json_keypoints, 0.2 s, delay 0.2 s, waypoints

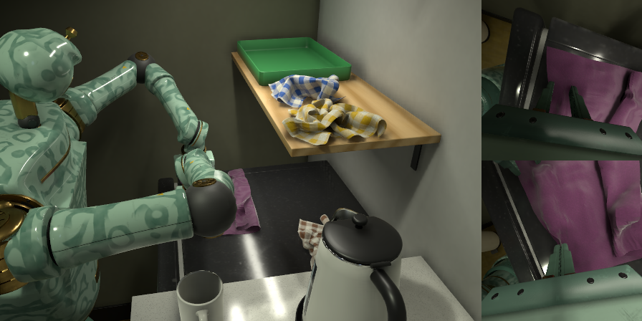R 421 108 16, 6 31 -95, 98 -19 1, 2. L 423 273 15, -1 21 -98, 100 4 0, 30. Base. Camera 348 -768 679, 18 86 -48, 98 -21 -1
{"right": {"points": [413.4, 71.5, 129.5, 410.3, 110.4, 15.5, 431.6, 106.3, 15.6]}, "left": {"points": [424.2, 247.8, 132.1, 448.3, 274.1, 14.8, 398.2, 272.3, 14.8]}, "base": [0.0, 0.0, 0.000]}

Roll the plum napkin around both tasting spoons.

{"right": {"points": [413.9, 72.0, 128.2, 411.3, 110.2, 14.0, 431.0, 106.6, 14.1]}, "left": {"points": [424.2, 248.2, 129.7, 445.0, 274.3, 12.4, 401.9, 272.8, 12.4]}, "base": [0.2, 0.0, 0.000]}
